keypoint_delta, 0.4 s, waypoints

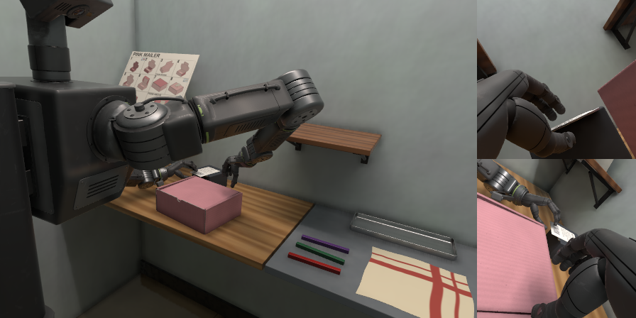R -9 375 985, -19 97 17, -44 -24 87, 52, tips 13 7 104, 18 72 106, 3 72 105, -10 72 102, -23 74 92. L -164 450 1222, 83 47 31, -34 86 -38, 23, tips 13 -21 105, 18 -57 105, 3 -58 105, -10 -58 102, -23 -60 92. Base. Camera 528, 2 29 96, 100 -7 0

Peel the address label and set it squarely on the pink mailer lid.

R500500500502501496498499504t500500500i500501500r500500500l500500500 L514500508498505499502497502t500501500i500499500m500500500r500500500l500500500 B500500500
